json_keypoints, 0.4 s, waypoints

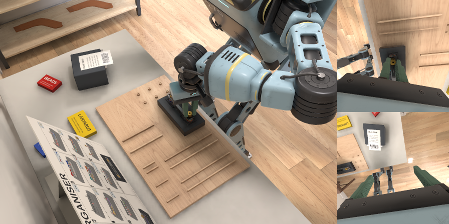R 438 -249 339, 0 0 -100, 0 -100 0, 110. L 417 224 76, 0 0 -100, 95 -32 0, 15. Base. Camera 800 732 860, -33 -54 -78, -84 55 -3
{"right": {"points": [438.2, -249.2, 459.4, 438.2, -184.2, 339.4, 438.2, -314.2, 339.4]}, "left": {"points": [417.0, 224.2, 196.3, 433.5, 218.5, 76.3, 400.7, 229.6, 76.3]}, "base": [0.0, 0.0, 0.000]}

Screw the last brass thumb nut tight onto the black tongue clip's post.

{"right": {"points": [438.3, -249.3, 459.0, 438.3, -184.3, 339.1, 438.3, -314.3, 339.0]}, "left": {"points": [417.2, 224.3, 196.3, 420.2, 214.5, 76.4, 414.3, 233.7, 76.3]}, "base": [-0.1, 0.3, 0.000]}
